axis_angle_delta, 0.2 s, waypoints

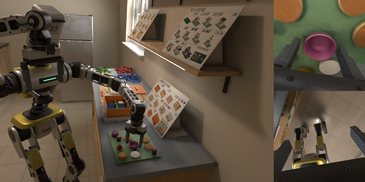R 422 -198 453, 0 0 -100, 0 -100 0, 110. L 570 182 36, 2 -14 -99, 98 17 0, 70. Base. Camera 1041 -544 697, -51 78 -37, 82 57 7

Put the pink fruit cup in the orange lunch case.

right position: 0.0 0.0 0.0
left position: 0.0 0.1 0.0; rotation: 0.14 -0.87 0.48 0.1; gripper: 6.6
base: 0.0 0.0 0.0
